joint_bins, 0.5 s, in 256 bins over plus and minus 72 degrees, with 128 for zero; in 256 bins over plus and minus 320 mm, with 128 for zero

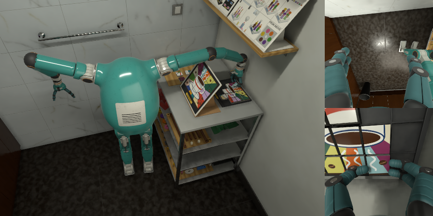R joints 47 103 -115 39 -13 66 96, 113 -836 880, -6 0 -100, 99 14 -6, 40, tips 0 -30 130, 12 28 131, -12 28 131. L joints 40 117 -78 121 -88 36 -74, 223 520 812, 0 0 -100, 0 -100 0, 126, tips 0 75 145, 12 -74 147, -12 -74 147. Torso joints 468. Base. Camera -1231 -33 2109, 68 -11 -72, -15 -99 1

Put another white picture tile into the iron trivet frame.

128 128 128 128 128 128 128 96 128 122 130 128 133 129 128 134 130 128 128 128 128 128 128 128 255 128 128 128 128 128 128 128 128 128 128 128 128 128
